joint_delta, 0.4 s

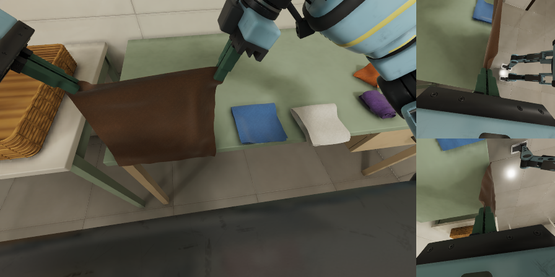R joints 108 31 -54 106 -84 97 -17, 477 -75 1058, 2 42 -91, -100 -1 -2, 2. L joints 119 60 -73 107 120 -80 -41, 477 210 1061, 0 -59 -81, -100 -1 0, 2. Torso joints 392. Base. Head -8 58. Camera 188 -10 1281, 52 -7 -85, -14 -99 0

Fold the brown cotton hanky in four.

R501478484416463489428498 L481452499413474496451498 E500500
